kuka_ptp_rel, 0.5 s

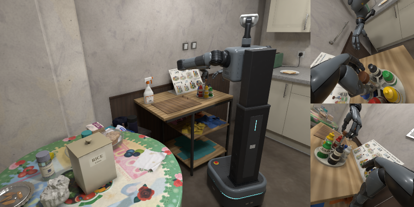R joints 55 26 -22 38 92 -72 -77, 707 -161 135, 7 28 -96, 26 92 29, 96, tips 17 -13 122, 29 106 123, 6 107 125, -18 107 121. L joints 56 57 -69 111 56 -47 28, 578 61 187, 0 0 -100, -72 70 0, 44, tips 17 -17 124, 26 -77 125, 6 -77 124, -13 -40 66. Torso joints 744. Base. Camera -1325 985 762, 91 -18 -37, -21 -98 -5

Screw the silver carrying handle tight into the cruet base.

R: PTP_REL {A1 0.07, A2 -0.04, A3 0.01, A4 -0.17, A5 0.02, A6 -0.01, A7 -0.09}
R: GRIP(95.5)
L: PTP_REL {A1 -4.49, A2 -15.22, A3 2.66, A4 -2.15, A5 -26.54, A6 -38.21, A7 54.77}
L: GRIP(43.9)
